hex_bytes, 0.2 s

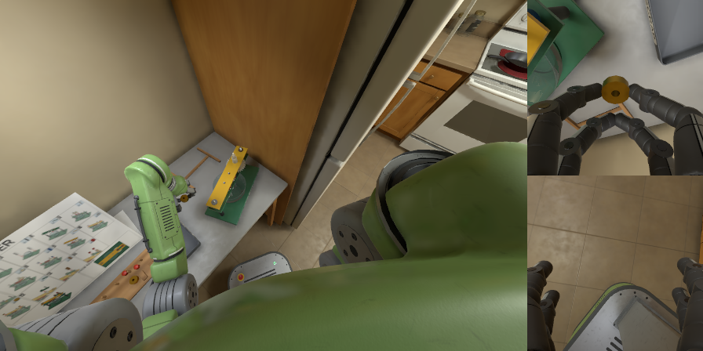R 313 1095 -168, 37 88 -29, -49 -8 -87, 126, tips 18 -74 147, 18 74 147, -18 74 147, -18 -74 147. L -310 616 274, -11 97 22, -90 -1 -43, 23, tips 19 20 146, 18 -19 146, -18 -5 147, -18 6 147. Base. Head -20 60. Camera 1661, 0 87 50, 100 0 0

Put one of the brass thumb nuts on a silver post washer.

8008008008008008000008008008008008008008008008008008008008C56547377427F5567EF8800800800800800800800800800800800800800800800800800
